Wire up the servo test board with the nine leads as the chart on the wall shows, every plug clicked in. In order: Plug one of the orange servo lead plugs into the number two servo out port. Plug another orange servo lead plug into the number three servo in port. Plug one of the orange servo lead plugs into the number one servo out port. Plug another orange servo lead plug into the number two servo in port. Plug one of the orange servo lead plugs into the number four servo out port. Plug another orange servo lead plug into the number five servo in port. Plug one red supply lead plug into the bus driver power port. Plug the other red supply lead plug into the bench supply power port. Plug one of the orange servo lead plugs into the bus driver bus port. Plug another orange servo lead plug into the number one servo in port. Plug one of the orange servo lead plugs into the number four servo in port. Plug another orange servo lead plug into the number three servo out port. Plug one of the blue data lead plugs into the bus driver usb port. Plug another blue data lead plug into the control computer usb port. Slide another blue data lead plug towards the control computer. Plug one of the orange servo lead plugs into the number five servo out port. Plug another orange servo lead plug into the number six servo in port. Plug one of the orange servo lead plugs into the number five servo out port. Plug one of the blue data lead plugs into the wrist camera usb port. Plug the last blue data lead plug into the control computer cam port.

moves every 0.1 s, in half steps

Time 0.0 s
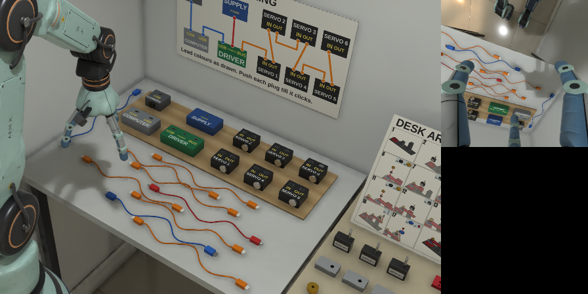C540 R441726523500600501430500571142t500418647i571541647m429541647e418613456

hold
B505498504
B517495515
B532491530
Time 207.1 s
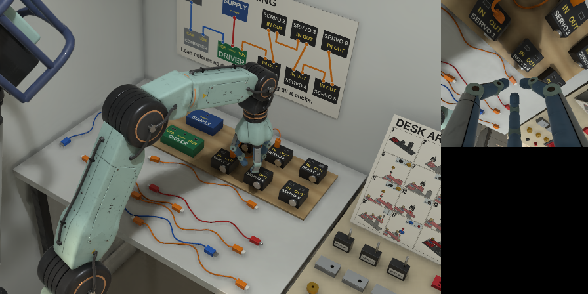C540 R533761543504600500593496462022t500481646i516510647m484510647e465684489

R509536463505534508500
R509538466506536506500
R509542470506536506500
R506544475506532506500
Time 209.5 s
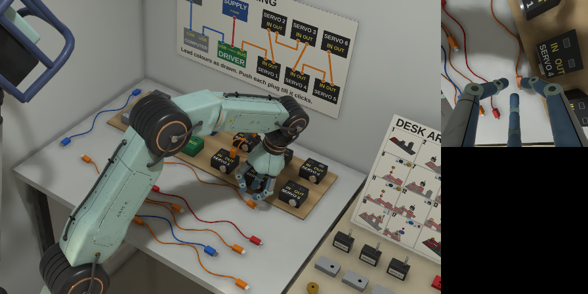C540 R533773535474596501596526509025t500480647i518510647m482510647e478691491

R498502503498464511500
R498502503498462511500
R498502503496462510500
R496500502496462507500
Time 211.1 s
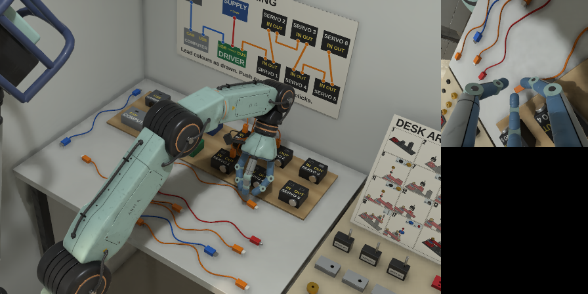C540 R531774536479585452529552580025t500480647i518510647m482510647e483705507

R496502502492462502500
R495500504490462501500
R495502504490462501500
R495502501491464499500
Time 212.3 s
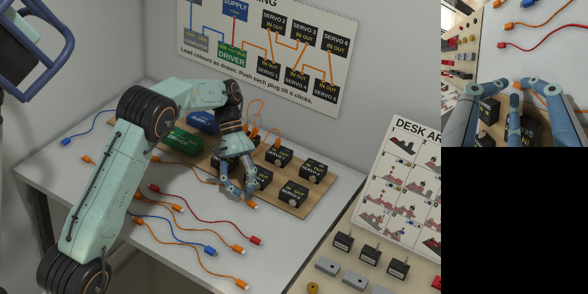C540 R529775536529573438466569564025t500480647i518510647m482510647e468697508

R496502500491462495500
R496502500494462494500
R496502500494462494500
R494502499494464494500
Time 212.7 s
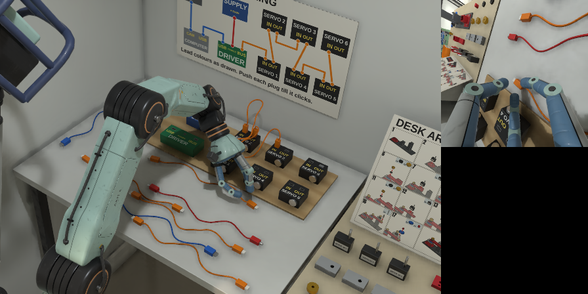C540 R529776536549568445452574548025t500480647i518510647m482510647e463692505

R496504500495464492500
R496502500495462492500
R496502500495462492500
R496504500495466492500
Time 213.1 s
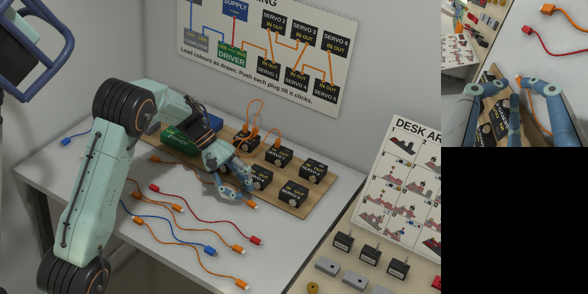C540 R529776537567562459446578530025t500480647i518510647m482510647e458687499

R496514500498476496500
R495520501499488497500
R496516500
hold
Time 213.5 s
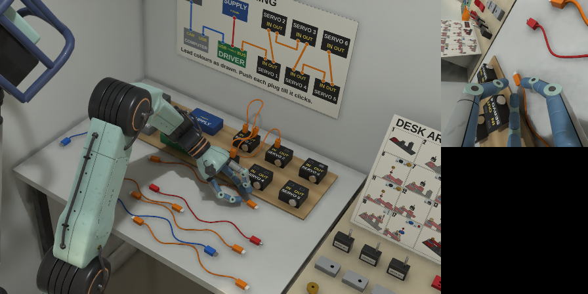C540 R528779537573560466445580523025t500480647i518510647m482510647e457686498

R500500500
hold
Rt500498500i501501500m499501500
R503492499501510503500
R505486499502520504500
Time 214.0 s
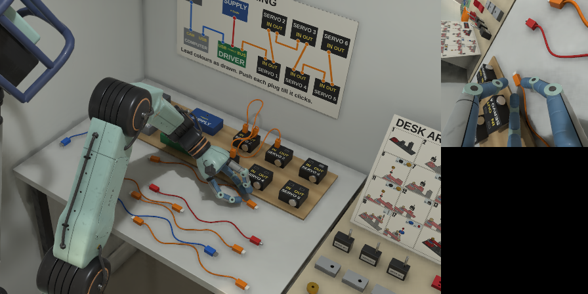C540 R528778537571560464445580525027t500478647i518511647m482511647e457686498

R507490500504530505500
R507494500503536507500
R506498501503538507500
R503498502504538505500
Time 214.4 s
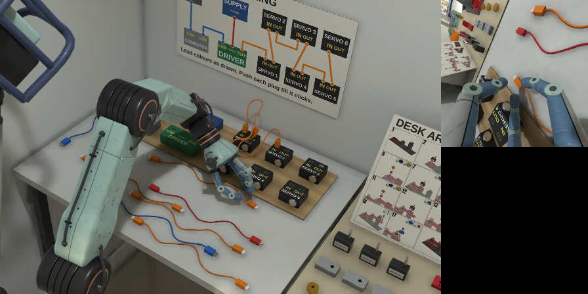C540 R529777537558564450450576540028t500478647i519511647m481511647e461690503

R504498500504536505500
R504498500506536506500
R504498500506538506500
R504498500505538503500
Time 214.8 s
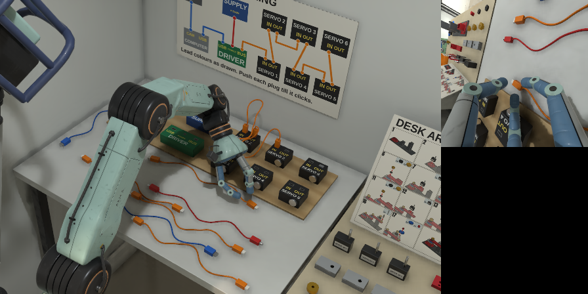C540 R529776536539569439460572556028t500478647i519511647m481511647e466695508

R505498499505538503500
R505498499507536504500
R507500500507536504500
R505500499506538501500
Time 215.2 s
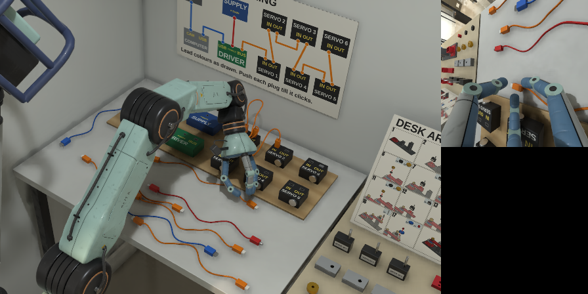C540 R530776536519573434476568569028t500478647i519511647m481511647e472701511

R505498499506538501500
R505498499508538502500
R507498497509536501500
R505498496507536500500
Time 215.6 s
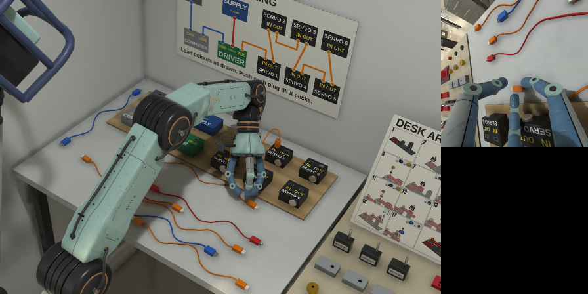C540 R530776536500577436496564577028t500478647i519511647m481511647e477705512

R504498498507538500500
R504500498507538500500
R504500498507536500500
R504498498507536500500
